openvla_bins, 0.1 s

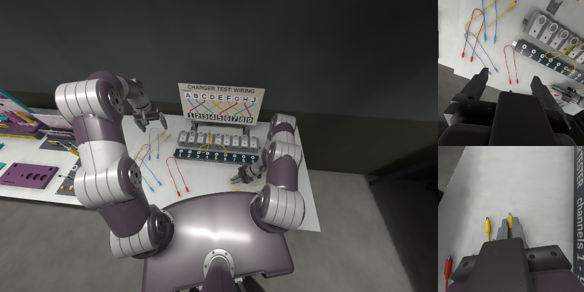R 88 216 916, -69 52 51, -24 -82 52, 11. L -317 -91 734, 0 53 85, 99 -13 8, 94. Base. Camera 911, 0 -53 -85

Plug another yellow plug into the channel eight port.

128 125 123 131 126 127 0 128 128 128 128 128 128 255 128 128 128
